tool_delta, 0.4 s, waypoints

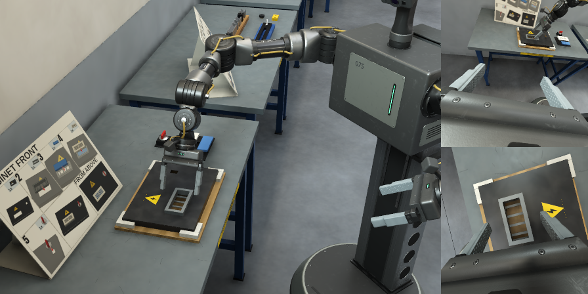R -129 965 1238, -12 89 -45, -96 0 27, 97. L 348 732 875, -80 51 32, 39 2 92, 110. Base. Camera 1050, 0 55 83, 100 1 0

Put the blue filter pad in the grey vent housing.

R409511432474498550510 L500501500 B500500500
